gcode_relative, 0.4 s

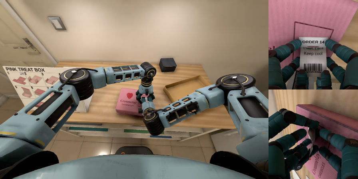R 395 -71 93, 74 2 -67, -67 -2 -74, 21, tips 19 -19 131, 19 18 131, -19 18 131, -19 -19 132. L 431 -69 75, -20 -1 -98, 6 -100 0, 39, tips 19 27 131, 19 -28 131, -19 -27 131, -19 28 131. Base. Head 0 54. Camera 127 -1 617, 58 0 -81, 0 -100 0

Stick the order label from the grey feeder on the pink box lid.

T1 G91 G1 X1.5 Y-0.3 Z-0.5 A0.0 B0.0 C0.0 S21.0
T2 G91 G1 X0.0 Y0.0 Z0.0 A0.0 B0.0 C0.0 S55.6
T2 M100 (thumb) 0.0 4.6 0.0
T2 M100 (index) 0.0 -3.9 0.0
T2 M100 (middle) 0.0 -4.5 0.0
T2 M100 (ring) 0.0 4.0 0.0
